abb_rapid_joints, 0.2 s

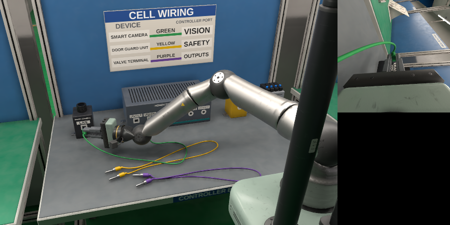R joints -15 83 48 75 137 37 -109, 575 611 883, 42 91 -6, 5 4 100, 11. Torso joints 538. Base. Camera -516 529 1558, 85 -19 -49, -23 -97 -1
MoveAbsJ [-15.2,83.3,47.7,75.3,136.9,37.3,-108.5], vmax, fine, tool0;
g_MoveTo 10.8;
Set_torso [538.4];
Set_base [0.0,0.0,0.0];

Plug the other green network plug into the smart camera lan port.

MoveAbsJ [-16.5,86.1,47.6,71.1,136.5,38.7,-107.6], vmax, fine, tool0;
g_MoveTo 0.0;
Set_base [0.0,0.1,0.0];
